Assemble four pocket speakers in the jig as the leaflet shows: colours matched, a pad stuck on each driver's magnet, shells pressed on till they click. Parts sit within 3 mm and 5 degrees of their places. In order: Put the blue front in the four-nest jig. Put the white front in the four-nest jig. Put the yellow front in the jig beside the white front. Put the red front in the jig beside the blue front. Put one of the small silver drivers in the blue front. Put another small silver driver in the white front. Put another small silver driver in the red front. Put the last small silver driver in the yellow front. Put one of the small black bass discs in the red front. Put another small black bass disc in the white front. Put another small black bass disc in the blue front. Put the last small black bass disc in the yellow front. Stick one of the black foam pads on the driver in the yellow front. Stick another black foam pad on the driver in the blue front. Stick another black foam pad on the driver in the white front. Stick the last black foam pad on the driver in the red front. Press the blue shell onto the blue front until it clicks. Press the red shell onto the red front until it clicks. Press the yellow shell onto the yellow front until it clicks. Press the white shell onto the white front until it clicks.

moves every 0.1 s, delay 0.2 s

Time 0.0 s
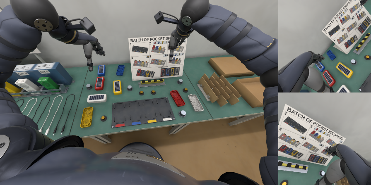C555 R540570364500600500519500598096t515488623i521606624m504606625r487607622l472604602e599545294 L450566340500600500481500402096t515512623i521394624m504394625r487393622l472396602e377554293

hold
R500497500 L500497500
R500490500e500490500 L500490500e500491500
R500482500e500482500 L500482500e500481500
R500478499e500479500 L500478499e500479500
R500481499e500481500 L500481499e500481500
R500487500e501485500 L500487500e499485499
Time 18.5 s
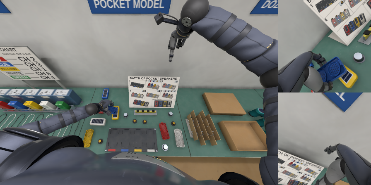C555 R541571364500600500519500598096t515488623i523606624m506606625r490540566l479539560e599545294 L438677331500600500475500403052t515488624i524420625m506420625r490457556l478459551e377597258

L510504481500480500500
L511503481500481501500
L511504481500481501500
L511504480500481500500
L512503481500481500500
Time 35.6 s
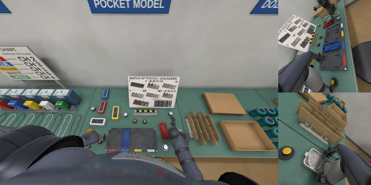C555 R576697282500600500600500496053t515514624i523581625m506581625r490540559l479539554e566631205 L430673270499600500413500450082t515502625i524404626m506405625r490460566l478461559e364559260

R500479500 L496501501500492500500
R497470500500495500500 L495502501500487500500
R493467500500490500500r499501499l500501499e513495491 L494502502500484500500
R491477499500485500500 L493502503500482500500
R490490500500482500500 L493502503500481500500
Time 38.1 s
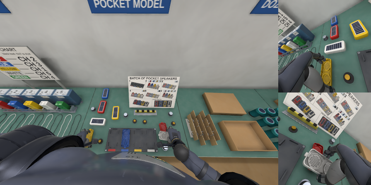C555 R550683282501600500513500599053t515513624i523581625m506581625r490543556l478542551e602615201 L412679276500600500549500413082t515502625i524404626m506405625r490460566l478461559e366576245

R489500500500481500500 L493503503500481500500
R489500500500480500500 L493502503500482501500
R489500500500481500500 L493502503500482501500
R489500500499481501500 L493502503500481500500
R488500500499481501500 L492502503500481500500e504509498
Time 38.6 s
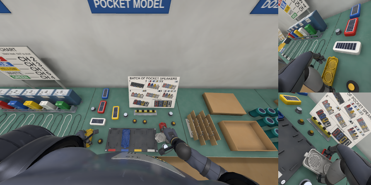C555 R543683282501600501473500596053t514513625i523581625m506581625r490543556l478542551e610611210 L407680278500600500578500438082t515502625i524404626m506405625r490460566l478461559e368583240

R488499500500481500500 L492503503500481500500
R488499500500481500500 L493503503500482500500
R489500500500481501500 L493502502500482500500
R489500500500481501500 L492502503500481500500
R489500500500481500500t502523496i499490499m500488498 L492503503500481500500
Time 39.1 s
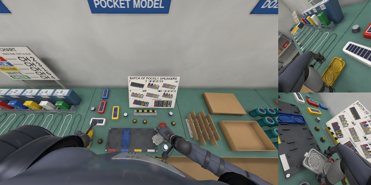C555 R537683281500600500441500581053t514513625i523581625m506581625r490543556l478542551e615608220 L403682279500600500595500469082t515502625i524404626m506405625r490460566l478461559e371588238

R488500500499481500500e506492531 L493507503500482501500
R488499500499481500500 L494512502500483501500
R489499500500481500500 L496518502500488500500
R488500500500480501500 L497520501500494500500e509514500
R488500500500480501500 L499513500500497500500
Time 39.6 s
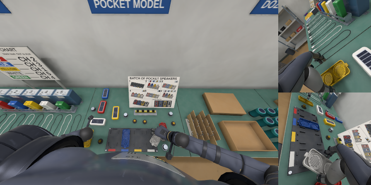C555 R531683281501600500418501558053t515513624i523581625m506581626r490543556l478542551e617605233 L400686281500600500600500499082t515502625i524404626m506405625r490460566l478461559e375594236

R488500500499481500500 L500504500500499500500
R488500500499481500500 L500500500
R488500500500481500500 L500500500
R489503500500481500500
R490508500499483500500
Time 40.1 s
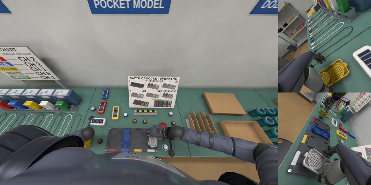C555 R524683281500600501402500521053t515513624i523581625m506581626r490543556l478542551e615600253 L399691281500600500600500502082t515502625i524404626m506405625r490460566l478461559e377598236

R492515500499488500500
R495519500500492500500
R498513500
hold
R501501499
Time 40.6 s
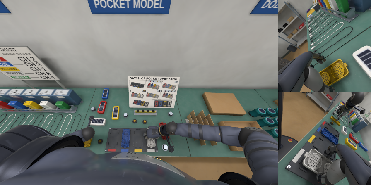C555 R521690281501600500400501501053t515513624i523581625m506581626r490543556l478542551e610600264 L400691281500600500600500502082t515502625i524404626m506405625r490460566l478461559e378598235

hold
R500501500
R500504499
R500508498
R500509499500500501500
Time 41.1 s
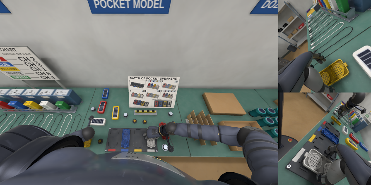C555 R521691281500600500400500501053t515513624i523581625m506581626r490543556l478542551e609600264 L400691281500600500600500502082t515502625i524404626m506405625r490460566l478461559e377598236

R500507500
R500506500
R500505500
R500504500
R500503499
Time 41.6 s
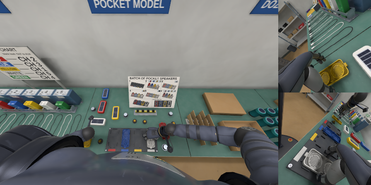C555 R521695281500600500400500501053t515513624i523581625m506581626r490543556l478542551e607602264 L400691281500600500600500502082t515502625i524404626m506405625r490460566l478461559e377598236

R500502499
hold
hold
L500508501t500496500i500504500m500505500
L500516501
L500517501499499500500t500496500i500504500m500505500
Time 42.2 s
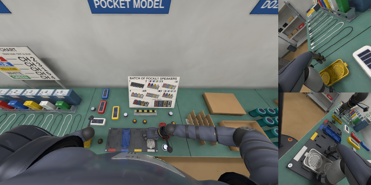C555 R521696281500600500400500501053t515513624i523581625m506581626r490543556l478542551e607602265 L400692281500600500600500502080t515501625i524405626m506406626r490460566l478461559e378599236

L500512501t500496500i500504500m500505500
L500506500t500496500i500504500m500505500
Lt500496500i500504500m500505500
Lt500496500i500504500m500505500
L500500500t500496500i500504500m500505500
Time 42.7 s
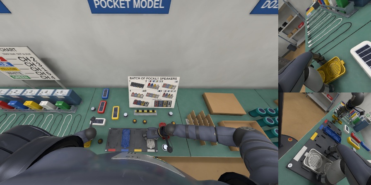C555 R521696281500600500400500501053t515513624i523581625m506581626r490543556l478542551e607602264 L400697281500600499600500503067t515495625i524412626m506414626r490460566l478461559e381602235

Lt500496500i500504500m500505500
Lt500496500i500504500m500505500
Lt500496500i500504500m500505500
Lt500501500i500505500m500500499
Li500505500
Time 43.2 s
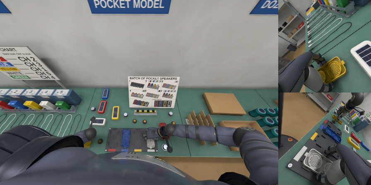C555 R521696281500600500400500501053t515513624i523581625m506581626r490543556l478542551e607602264 L400697281500600499600500503056t515491625i524418626m506420626r490460566l478461559e381602235

Li500505500
Lt500494500i500501500m500503500
Lt501484499i499504499m500507499r500500497l501500498
Lt502476497i499508498m500510498
Li499510498m500510498r500500497l501500497
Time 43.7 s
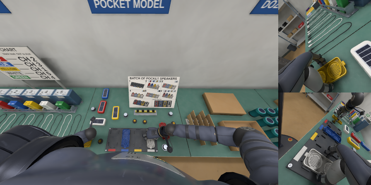C555 R521696281500600500400500501053t515513624i523581625m506581626r490543556l478542551e607602265 L400697281500600499600500503055t515491625i524421626m506421625r490460566l478461559e381602235

Lt501477497i499512499m500513498r500500497
Lr500500497l500500498
Rt502518497i500492499m500491498 L500498500r500500497l500500498
Rt500506500i500497500m500497500 L500490501i499512498m499512497r500500497l500500498
R501500500t500499500i500501500m500501500 L500479501501501500500
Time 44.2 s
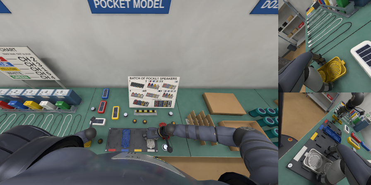C555 R521696281500600500400500501053t515513624i523581625m506581626r490543556l478542551e607602265 L400697281500600499600500503052t515489625i524422626m507422625r490460561l479460555e381602235

R501498499t500498500i500502500m500502500 L505470500501505500500r500499497l500499498e485480504
R501496499t500497500i500503500m500503500 L512467499500510500500
R500486500t500496500i500504500m500504500 L517477500500515500500
R500477501500502500500t500489500i500511500m500511500r500500503l500498504 L519490500500518500500r499499499l500499498
R502474501500508500500t500489500i500511500m500511500r500499504l500499503 L520497500500520500500
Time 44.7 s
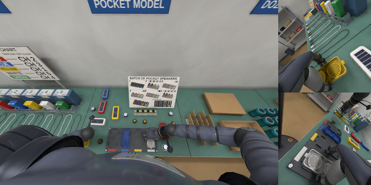C555 R521694281500600500400500501059t515510624i523584625m506584626r490543556l478542551e607602264 L403684281500600500600500493052t515489625i524422625m506422625r490459557l479459552e376595237

R505477502500514500500r500498507l501498506 L521500500500520500500
R506486502500517500500l501499502 L521500499500519499500r500498499
R506495503500518500500r500501503l500500502 L521500499500519499500
R506499503500519500500r500500502l500500502 L521500500500519500500
R506500503500519500500r500500502 L521500500500519500500
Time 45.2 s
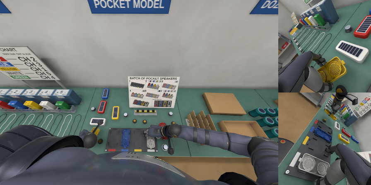C555 R523683282500600500403500525082t515498624i523595626m506595626r490541563l478540556e614602252 L415683281500600500589500454052t515489625i524422625m506422625r490457556l478459551e375595238

R507500503500519500500r500499502 L521500500500519500500e499501506
R507500503500519500500l500500502 L520500500500519500500
R506500503501519500500 L520500500500519500500
R506501503501519499500 L520500500500519500500
R506500502500518499500 L521500500500519499500
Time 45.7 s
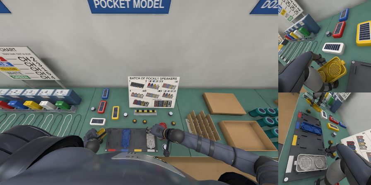C555 R526683284499600500418500558082t515498624i523595626m506595626r490541566l478539559e614608236 L426683281499600500567500426052t515489625i524422625m506422625r490457556l478459551e376597240

R506500503500518500500 L520500499500519499500
R506500503501519500500 L520500500500519500500
R506500503501519500500e490509480 L520500500500519500500
R506500503500519500500 L521500500500520499500
R506500503500518500500 L521500500500520499500
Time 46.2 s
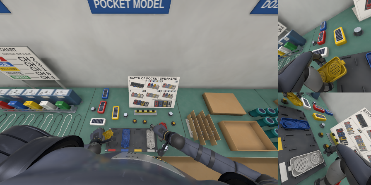C555 R530683285500600500441500580082t515498624i523595626m506595626r490541566l478540559e611612226 L436683281499600500540500408052t515489625i524422625m506422625r490457556l478459551e376597241

R505500502500518499500 L520500500500519500500
R506500502500519499500 L520500500500519500500t500477497
R506500503500519500500 L520500500500519500500
R506500503500519500500 L520500500500519499500e500501511
R506500503500519499500 L520500500500519499500e500501512
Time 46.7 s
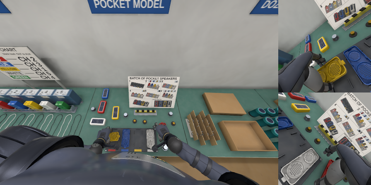C555 R533683287500600500472500596082t515498624i523595626m506595626r490541566l478540559e604617217 L447683281499600500504500400052t515490625i524422625m506422625r490457556l478459551e377598244

R506500503500518499500 L520499500500519500500e501501511
R506500503501518500500 L520499500500519500500
R506501503501519500500 L521500500500519499500
R506501503500519499500e481509494 L521500499500519499500
R506500503500518499500 L520500500500519500500
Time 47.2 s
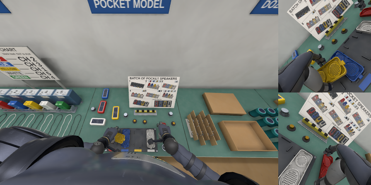C555 R537683289499600500511500599082t515498624i523595626m506595626r490541566l478540559e593623208 L460683281500600500465500406052t515490625i524422625m506422625r490457556l478459551e378600251

R506499503500518500500 L520500500500519500500
R506500503500519500500 L520500501500519500500
R506500503500519500500 L520499500499519499500
R506500503500519500500 L521499500499519499500
R506500503500519499500 L521500500500519500500
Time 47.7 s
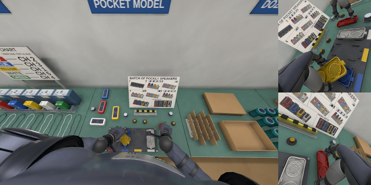C555 R540683290499600500545500589082t515498624i523595626m506595626r490541566l478540559e582627206 L471683281500600500434500425052t515490625i524422625m506422625r490457556l478459551e380602258

R506500503500518499500e480506503 L521500500500519500500
R507500503500518500500e481506505 L520499500500519500500
R507500504500519500500e480506505 L520499500500519500500
R506500503500519500500 L520500500500519499500
R506500503500519500500e486504511 L520500500499519499500
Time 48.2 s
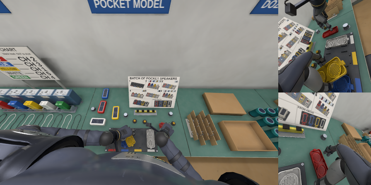C555 R544683292500600500573500568082t515498624i523595626m506595626r490541566l478540559e570630207 L482683281499600501412500453052t515490625i524422625m506422625r490457556l478459551e386604269

R506500503499519500500e492504515 L520500500499519500500
R506500503499518500500e489504514 L521500501500519500500
R506500504500518499500 L521503501500519500500
R506501503500518499500 L519507500499518500500
R506504503500518500500 L513515500499513500500e522500524
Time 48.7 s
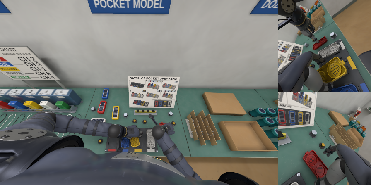C555 R547683293500600500592500539082t515498624i523595626m506595626r490541566l478540559e563633212 L493684281500600501401500487052t515490625i524422625m506422625r490457556l478459551e395604285

R506508503500517500500 L508519500500507500500e517503513
R504516502500513500500 L504513500500503500500
R502520500500507500500 L501505500
R501514500500503500500
hold
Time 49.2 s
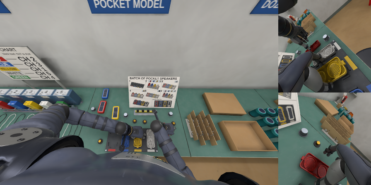C555 R549690295500600500599500514082t515498624i523595626m506595626r490541566l478540559e555633216 L497690281500600500400500501052t515490625i524422625m506422625r490457556l478459551e403605292

R500500500
hold
hold
L501503499t502477496m500513496
L503507498500499500500
L502508498
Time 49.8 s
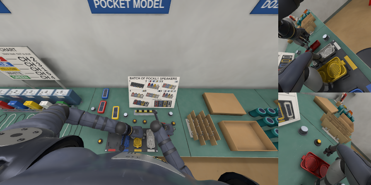C555 R549691295500600500599500513082t515498624i523595626m506595626r490541566l478540559e555634217 L497690281500600500400500501052t515490625i524422625m506422625r490457556l478459551e403605292

L501507499
L501506500
L500505501
L500504500
L500503500
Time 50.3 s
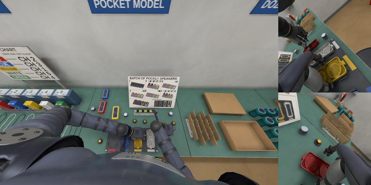C555 R549691295500600500599500513082t515498624i523595626m506595626r490541566l478540559e555634217 L498695281500600500400500500052t515490624i524423625m506423625r490457556l478459551e404608291

L500502500
hold
hold
R500508500t500504500i500496500m500496500 L500499500t501482498i499507499m500509498
R500515500t500505500 L500498500t500494500i500503500m500503500
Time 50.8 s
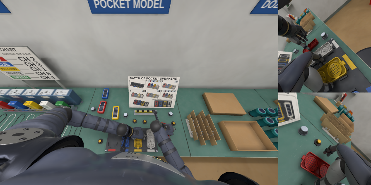C555 R549691295500600500599500513082t515498624i523595626m506595626r490541566l478540559e555634217 L498695281500600500400500500052t515490624i524423625m506423625r490457556l478459551e405608291

R500516500i500496500m500496500 L500497500t500501500i500499500m500499500
R500512500t500504500i500496500m500495500 L499496500t500502500i500498500m500498500
R500506500t500504500i500496500m500495500 L499488500t500503500i500497500m500497500
Rt500504500i500496500m500495500 L498479503500499500500t500504500i500496500m500496500
Rt500504500i500496500m500495500 L491474514500495500500t500505500i500491500m500491500r500502503l500500503
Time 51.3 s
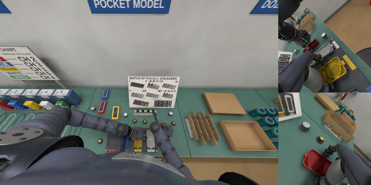C555 R549697295500600500599500513070t515504625i523589625m506589626r490541566l478540559e554634217 L497694281500600500400500500057t515493624i524421625m506420625r490457556l478459551e404608291

Rt500504500i500495500m500495500 L481476525500491500500t500502500l500501503
Rt500504500i500495500m500495500 L474484534500488500500m500495500r500502507l501502506
Rt500504500i500495500m500495500 L471492539500487500500t500499500r500500504l500501503
Rt500504500i500495500m500494500 L470497541500486500500t500499500r500500503
Rt500499500i500495500m500500499 L470498541500485500500t500499500r500500502l500500502
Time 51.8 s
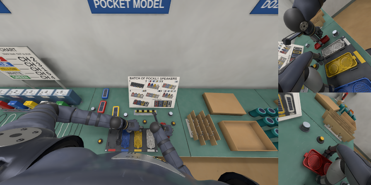C555 R549697295500600500599500513057t515510625i523582625m506582626r490541566l478540559e554634218 L489683293500600500401500485070t515496624i524412625m506412625r490459561l478460555e395599291

Rt500503500i500499500m500498499 L470498541500485500500r500500502
Rt501512499i500496499m500495498r500500498l501500498 L470499541500486500500r500500502
Rt501522497i499493499m500490498r500500497 L470499541500486500500r500500502l501500502
R500499500t501523497i499490499m500489498l501500497 L470498541500486500500
R500490500t501523497i499488499m500487498r500500497 L469498542500485500500r500501501e494487502
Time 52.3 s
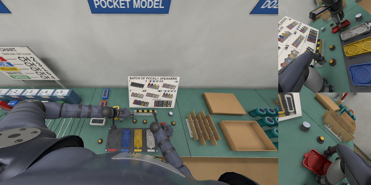C555 R549697295500600500599500513054t515511624i524580625m506580625r490541564l479540558e554634218 L471682317500600500410500457069t515496624i524411625m506411625r490459565l478460558e385589289

R500479500500499500500r500500497l501500498e505500498 L470499541500485500500
R501470499500495500500l500500498e510500495 L471499540501486501500
R502467498500490500500r500500497l500500498e515499492 L473498537501487501500
R503477498500485500500 L478498530500490500500
R505490498499482500500r500501497l500501498 L484499521500493500500
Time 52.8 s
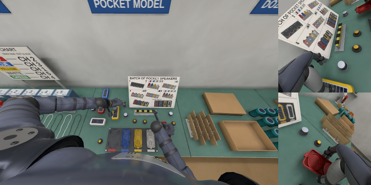C555 R550685294500600500598500520053t515511624i523579626m506579626r490540560l479540555e558633215 L455681339500600500424500435069t515496624i524411625m506411625r490460566l479460559e383584290

R505498498499481500500 L492499511500496500500
R504500498500481500500
R504500497501481500500r499501499l500501498
R505500497500481500500 L500500500
R505500497500481500500e530491494
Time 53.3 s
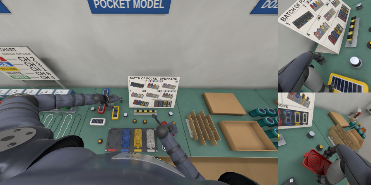C555 R552683293500600500585500553053t515511624i523579626m506579626r490541557l478541552e571631210 L450681345500600500429500430069t515496624i524411625m506411625r490460566l479460559e383582291

R504499498500481500500r500501499e531490495
R504500498500481500500
R504500498500481501500
R505500498500481501500
R505499498501481500500
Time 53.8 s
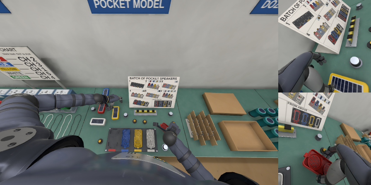C555 R554683292501600500564500577053t515511624i523579626m506579626r490543556l478541551e583627207 L450681345500600500429500430069t515496624i524411625m506411625r490460566l479460559e383582291

R504500498501481500500
R504500497500481501500
R505500498500481501500
R505500498500481500500e528482506
R504500497500481500500e527481508
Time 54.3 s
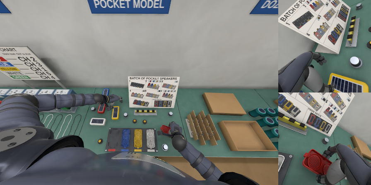C555 R556683291500600500532500595053t515511624i523579626m506579626r490543556l478541551e598619206 L450681345500600500429500430069t515496624i524411625m506411625r490460566l479460559e383583291

R504499498500481500500
R504499498500481500500
R504501498500481501500
R504507497500482501500
R504513498500483500500
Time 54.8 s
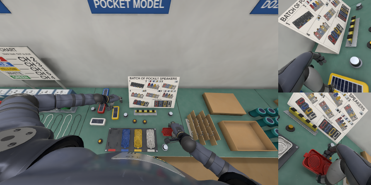C555 R559683290500600500493500600053t515511624i523579626m506579626r490543556l478541551e614608211 L450681345500600500429500430069t515496624i524411625m506411625r490460566l479460559e383583291

R503520499500488500500
R502522499500494500500
R500515499
hold
hold
